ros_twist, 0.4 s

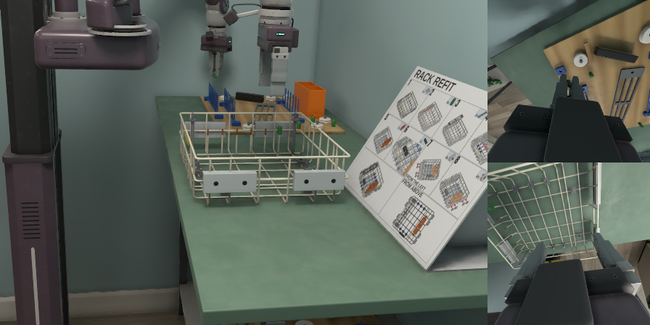R 363 -297 226, 0 0 -100, 0 -100 0, 94. L 375 555 103, 1 1 -100, 83 -55 0, 11. Base. Camera 70 -1498 459, 19 93 -31, 98 -18 4

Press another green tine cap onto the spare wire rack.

right_twist: {linear: {x: -0.001, y: -0.003, z: -0.001}, angular: {x: 0.00, y: 0.00, z: 0.00}}
right_gripper: {position: 0.094}
left_twist: {linear: {x: 0.021, y: -0.282, z: 0.097}, angular: {x: -0.01, y: 0.00, z: -0.56}}
left_gripper: {position: 0.000}
cmd_vel: {linear: {x: 0.000, y: 0.000}, angular: {z: 0.000}}
